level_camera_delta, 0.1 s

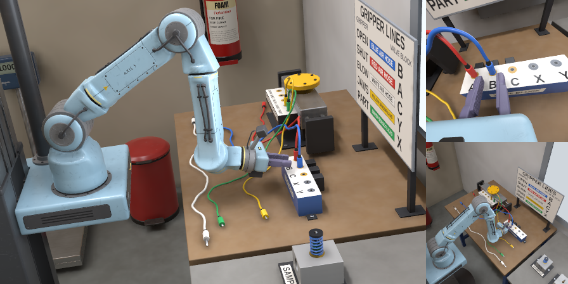R 101 789 1484, 96 26 11, 11 -1 -99, 24. Camera 870, -5 43 90, 99 11 0

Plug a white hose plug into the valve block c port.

R478489489491495508500
